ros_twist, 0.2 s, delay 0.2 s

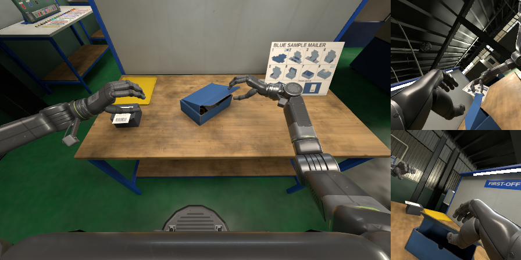R 593 -175 1035, 18 76 -62, 41 52 75, 39, tips 15 20 124, 21 74 125, 4 73 125, -13 74 122, -27 77 109. L 425 191 1118, 38 -78 -49, -10 49 -86, 47, tips 15 -16 124, 21 -78 125, 4 -78 125, -12 -79 122, -28 -80 109. Base. Head 0 52. Camera 73 1 1426, 61 0 -79, 0 -100 0

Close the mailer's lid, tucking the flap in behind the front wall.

right_twist: {linear: {x: 0.018, y: 0.077, z: -0.041}, angular: {x: -0.06, y: 0.06, z: 0.01}}
right_gripper: {position: 0.025}
right_thumb: {thumb_x: 0.000, thumb_y: 0.008, thumb_z: 0.000}
right_index: {index_x: 0.000, index_y: -0.016, index_z: 0.000}
right_middle: {middle_x: 0.000, middle_y: -0.016, middle_z: 0.000}
right_ring: {ring_x: 0.000, ring_y: -0.016, ring_z: 0.000}
right_little: {little_x: 0.000, little_y: -0.012, little_z: 0.000}
left_twist: {linear: {x: 0.000, y: 0.002, z: 0.000}, angular: {x: 0.00, y: 0.00, z: 0.00}}
left_gripper: {position: 0.047}
left_thumb: {thumb_x: 0.000, thumb_y: 0.000, thumb_z: 0.000}
left_index: {index_x: 0.000, index_y: 0.000, index_z: 0.000}
left_middle: {middle_x: 0.000, middle_y: 0.000, middle_z: 0.000}
left_ring: {ring_x: 0.000, ring_y: 0.000, ring_z: 0.000}
left_little: {little_x: 0.000, little_y: 0.000, little_z: 0.000}
cmd_vel: {linear: {x: 0.000, y: 0.000}, angular: {z: 0.00}}
head: {pan: 0.00, tilt: 0.00}
